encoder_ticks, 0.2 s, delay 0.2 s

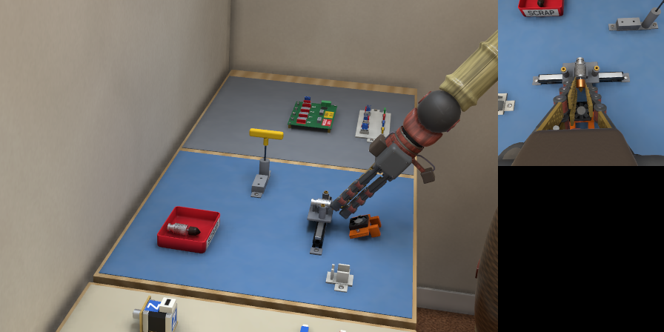R joints -34 -37 73 102 -58 14 73, 469 233 61, 57 14 -81, 25 -97 0, 17. Torso joints 132. Camera 54 1682 844, 36 -83 -43, -91 -42 4
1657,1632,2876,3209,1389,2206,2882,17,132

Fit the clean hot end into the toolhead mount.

1656,1632,2874,3209,1390,2207,2882,34,132
